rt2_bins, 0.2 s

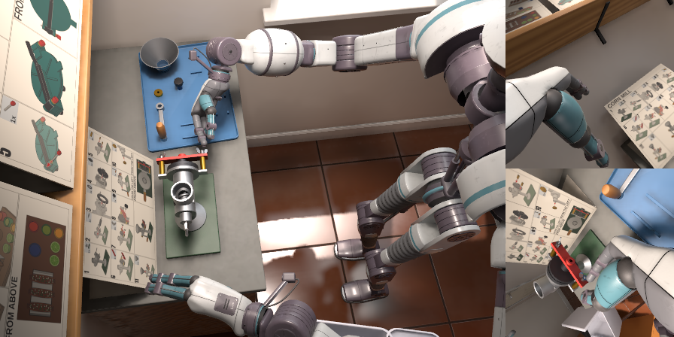R 639 -172 1054, -4 100 -6, 48 -3 -88, 11, tips 21 36 153, 23 79 155, 9 56 86. L 695 301 1216, 60 -22 -77, -72 26 -64, 119, tips 21 14 152, 30 -130 154, 6 -130 154. Base. Camera 571 515 2225, -4 -44 -90, -100 8 0

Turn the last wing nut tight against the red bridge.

0 126 134 137 135 114 126 210 128 126 128 128 131 128 128 126 132 128 128 128 128 128 128 0 128 128 128 128 128 128 128 128 128 128 128 128
